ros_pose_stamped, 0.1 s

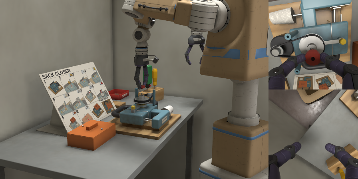R 431 -217 247, 0 0 -100, 48 88 0, 47, tips 0 -32 146, 0 32 147. L 438 173 176, -1 0 -100, -32 95 0, 24, tips 0 20 146, 0 -21 146. Base. Camera -680 1214 512, 73 -65 -23, -67 -75 0
right_pose: {position: {x: 0.4307, y: -0.2174, z: 0.2471}, orientation: {x: -0.249, y: -0.968, z: 0.000, w: 0.000}}
right_gripper: {position: 0.0471}
right_thumb: {thumb_x: 0.0000, thumb_y: -0.0320, thumb_z: 0.1461}
right_index: {index_x: 0.0000, index_y: 0.0316, index_z: 0.1467}
left_pose: {position: {x: 0.4382, y: 0.1731, z: 0.1760}, orientation: {x: 0.160, y: -0.987, z: -0.002, w: 0.003}}
left_gripper: {position: 0.0239}
left_thumb: {thumb_x: 0.0000, thumb_y: 0.0199, thumb_z: 0.1457}
left_index: {index_x: 0.0000, index_y: -0.0206, index_z: 0.1464}
base: {forward: 0.0000, left: 0.0000, turn_left: 0.000}

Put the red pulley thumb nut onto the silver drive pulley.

right_pose: {position: {x: 0.4306, y: -0.2173, z: 0.2472}, orientation: {x: -0.249, y: -0.968, z: 0.000, w: 0.000}}
right_gripper: {position: 0.0473}
right_thumb: {thumb_x: 0.0000, thumb_y: -0.0324, thumb_z: 0.1461}
right_index: {index_x: 0.0000, index_y: 0.0320, index_z: 0.1468}
left_pose: {position: {x: 0.4415, y: 0.1710, z: 0.1637}, orientation: {x: 0.164, y: -0.986, z: 0.002, w: 0.001}}
left_gripper: {position: 0.0090}
left_thumb: {thumb_x: 0.0000, thumb_y: 0.0077, thumb_z: 0.1412}
left_index: {index_x: 0.0000, index_y: -0.0001, index_z: 0.1387}
base: {forward: 0.0000, left: -0.0001, turn_left: 0.000}
